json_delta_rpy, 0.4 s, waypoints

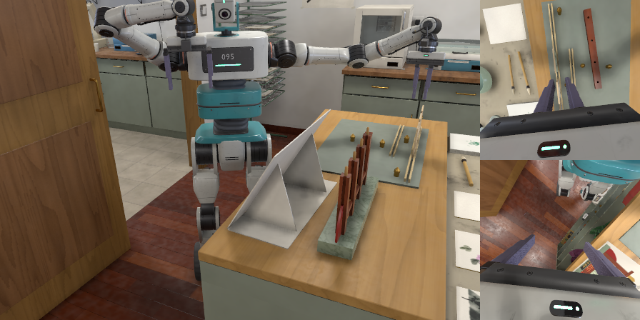R 346 -135 327, 0 0 -100, 0 100 0, 128. L 253 738 225, 18 -9 -98, -45 -89 0, 28. Base. Camera 1712 -11 663, -91 3 -42, 4 100 -3

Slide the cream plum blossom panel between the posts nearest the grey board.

{"right": {"position": {"x": 0.2, "y": -0.1, "z": 0.1}}, "left": {"position": {"x": -47.8, "y": 32.3, "z": -31.9}, "rotation": {"roll": -1.4, "pitch": -3.1, "yaw": -1.9}}}
